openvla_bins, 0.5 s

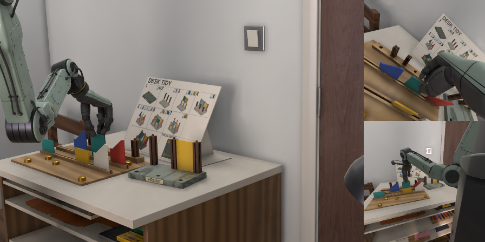R -299 35 2077, 5 97 22, 70 -19 69, 15, tips 19 39 148, 31 73 150, 8 73 150, -13 49 80. Base. Camera 581, -4 -98 -21

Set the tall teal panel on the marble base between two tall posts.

128 139 131 127 127 128 4 128 133 128 128 121 128 128 122 128 128 128 128 128 128 128
